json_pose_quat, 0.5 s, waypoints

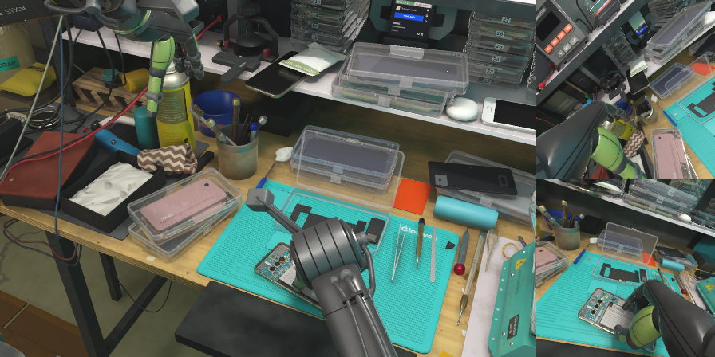R 461 -281 27, 6 33 -94, 97 -22 -1, 17, tips 15 24 124, 15 68 125, 6 45 64, -10 42 57, -22 41 52. L 541 -33 231, 0 0 -100, -100 0 0, 96, tips 15 12 123, 21 -106 124, 4 -106 125, -13 -107 122, -28 -104 102. Camera -55 -448 642, 71 32 -63, 41 -91 0
{"right": {"position": [0.461, -0.281, 0.027], "rotation": [0.112, -0.771, -0.613, -0.129], "gripper": 0.017, "thumb": [0.015, 0.024, 0.124], "index": [0.015, 0.068, 0.125], "middle": [0.006, 0.045, 0.064], "ring": [-0.010, 0.042, 0.057], "little": [-0.022, 0.041, 0.052]}, "left": {"position": [0.541, -0.033, 0.231], "rotation": [0.000, -0.707, 0.707, 0.001], "gripper": 0.096, "thumb": [0.015, 0.012, 0.123], "index": [0.021, -0.106, 0.124], "middle": [0.004, -0.106, 0.125], "ring": [-0.013, -0.107, 0.122], "little": [-0.028, -0.104, 0.102]}}

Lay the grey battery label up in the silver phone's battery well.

{"right": {"position": [0.461, -0.280, 0.023], "rotation": [0.112, -0.774, -0.610, -0.130], "gripper": 0.002, "thumb": [0.015, 0.027, 0.124], "index": [0.016, 0.065, 0.125], "middle": [0.006, 0.045, 0.065], "ring": [-0.010, 0.042, 0.058], "little": [-0.021, 0.040, 0.053]}}
